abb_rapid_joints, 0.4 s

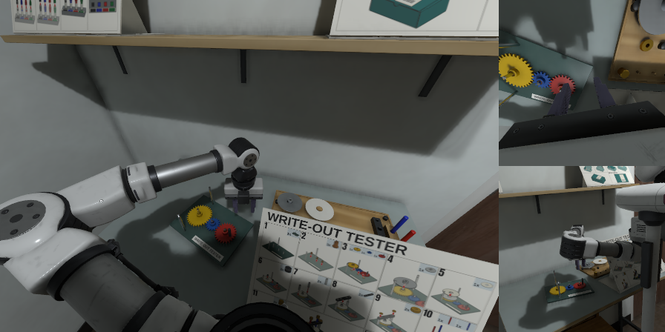R joints -80 104 84 128 75 86 -58, 603 93 1006, 0 0 -100, 18 -98 0, 44. Torso joints 670. Base. Camera 254 15 1473, 77 14 -62, 17 -98 0
MoveAbsJ [-80.0,104.5,83.6,127.5,75.0,86.1,-58.1], vmax, fine, tool0;
g_MoveTo 43.8;
Set_torso [670.1];
Set_base [0.0,0.0,0.0];

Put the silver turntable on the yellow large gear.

MoveAbsJ [-68.2,101.0,84.7,122.4,78.1,88.6,-20.6], vmax, fine, tool0;
Set_base [-0.2,-0.2,0.0];
